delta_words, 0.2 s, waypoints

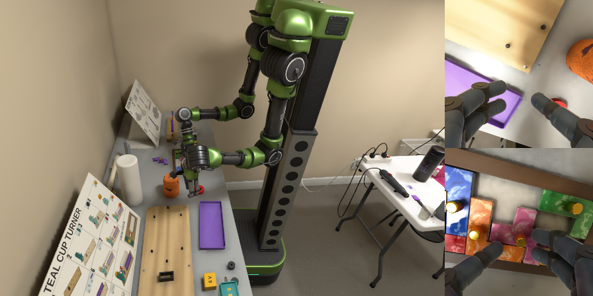R -123 851 1117, -3 100 7, -50 -7 86, 32, tips 0 -28 145, 12 23 146, -12 21 147. L -74 764 770, 0 100 0, -46 0 89, 27, tips 0 23 145, 12 -22 147, -12 -21 146. Base. Camera 1726, 5 57 82, 100 -8 0

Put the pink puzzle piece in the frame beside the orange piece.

R up 25 away 4 tipnear 2 ccw 4 tipleft 3 close 3t500503501i500500500m500500500 L away 1 tipaway 0 open 1t500500500i500500499m500500500 B500500500
